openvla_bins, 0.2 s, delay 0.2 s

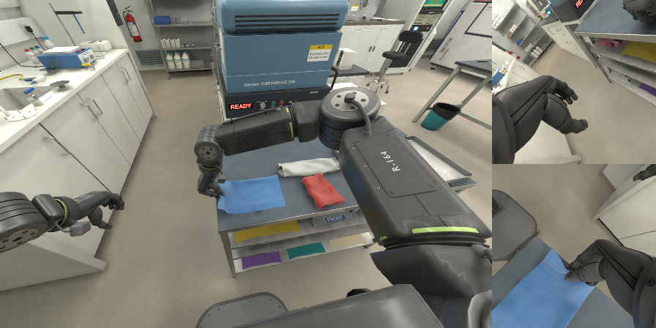R -86 99 536, 46 54 70, -86 45 22, 0, tips 12 33 106, 17 44 106, 3 43 106, -11 38 103, -24 40 92. L -353 139 440, 0 69 72, 2 72 -69, 40, tips 12 -13 104, 17 -65 105, 3 -65 105, -11 -66 102, -23 -68 92. Base. Camera 506, 0 -69 -72

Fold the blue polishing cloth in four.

136 119 121 125 117 138 0 128 128 128 128 128 128 128 128 128 128 128 128 128 128 128 128 128 128 128 128 128 125 128 128 128 128 128 128 128 128 128 128 128 128 128 128 128 128 128 128
